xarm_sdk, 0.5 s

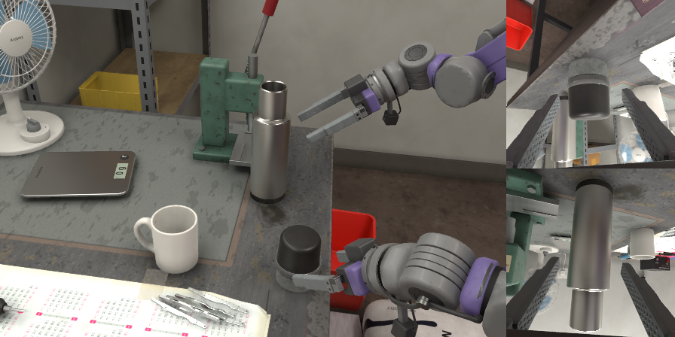R 526 -447 916, 82 26 -51, -30 95 2, 80. L 466 -147 830, 53 -56 -64, 70 71 -4, 80. Camera 481 435 1398, 14 -82 -56, -98 -19 3
right.set_servo_cartesian([525.7, -446.8, 915.9, 178.2, 59.2, -164.1])
right.set_gripper_position(850)
left.set_servo_cartesian([465.8, -146.8, 830.1, -176.8, 50.4, 137.8])
left.set_gripper_position(850)

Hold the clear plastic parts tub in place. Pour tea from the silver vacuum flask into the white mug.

right.set_servo_cartesian([547.7, -440.4, 893.9, 179.4, 65.0, -161.7])
left.set_servo_cartesian([476.1, -159.3, 798.3, -180.2, 55.1, 130.7])
